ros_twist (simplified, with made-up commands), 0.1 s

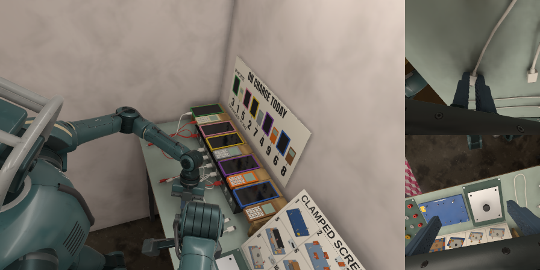R 362 -206 268, 0 0 -100, 0 100 0, 110. L 444 85 15, -15 -31 -94, 90 -44 0, 11. Base. Camera 257 -405 866, 30 68 -67, 94 -33 9

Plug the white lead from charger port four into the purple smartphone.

right_twist: {linear: {x: 0.000, y: 0.000, z: 0.000}, angular: {x: 0.00, y: 0.00, z: 0.00}}
right_gripper: {position: 0.110}
left_twist: {linear: {x: -0.001, y: 0.001, z: 0.050}, angular: {x: -0.02, y: -0.02, z: 0.17}}
left_gripper: {position: 0.000}
cmd_vel: {linear: {x: 0.000, y: 0.000}, angular: {z: 0.00}}
